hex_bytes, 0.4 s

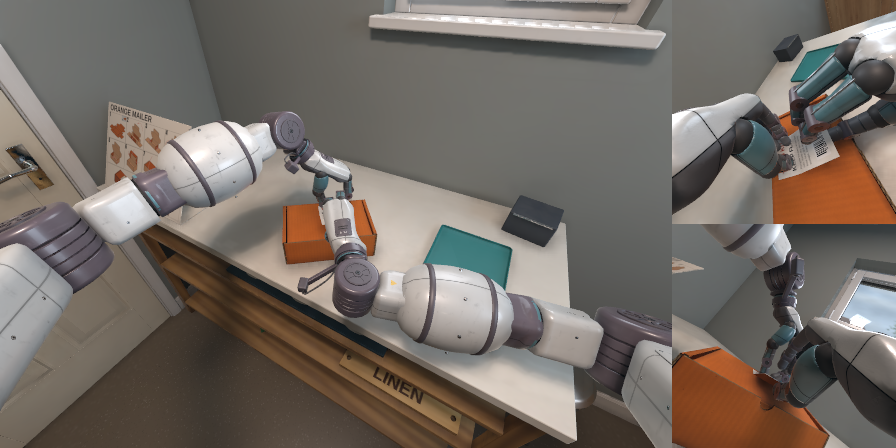R -2 461 547, -2 59 81, -8 -81 58, 26, tips 22 31 153, 30 77 154, 6 78 154. L -8 482 623, -1 100 1, -95 0 -31, 16, tips 21 -39 153, 30 -76 154, 6 -76 154. Base. Head -2 42. Camera 1465, 0 67 75, 100 0 0

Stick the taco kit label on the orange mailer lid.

7F5836820846807802D0A7F183B80C800800800800800800800800800800800800DFC8027F47FF800800800800800800800800800800800
